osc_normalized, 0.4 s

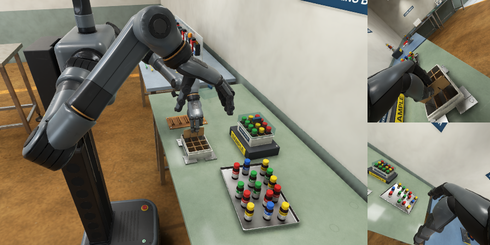R 401 -454 490, 0 0 -100, 100 0 0, 96, tips 17 -13 122, 29 106 123, 6 107 125, -18 107 121. L 449 -7 100, 3 -8 -100, -8 99 -9, 0, tips 17 -40 123, 24 -55 124, 6 -54 124, -14 -42 57. Base. Camera 298 -980 797, 9 83 -56, 99 -11 -1

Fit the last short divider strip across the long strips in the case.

[0.000, 0.000, 0.000, 0.000, 0.000, 0.000, -1.00, 0.000, 0.000, 0.000, 0.000, 0.000, 0.000, 0.000, 0.000, 0.000, 0.000, 0.000, 0.000, -0.001, -0.002, -0.223, -0.011, -0.004, -0.003, 1.00, 0.000, 0.000, 0.000, 0.000, 0.000, 0.000, 0.000, 0.000, 0.000, 0.000, 0.000, 0.000, 0.000, 0.000, 0.000]
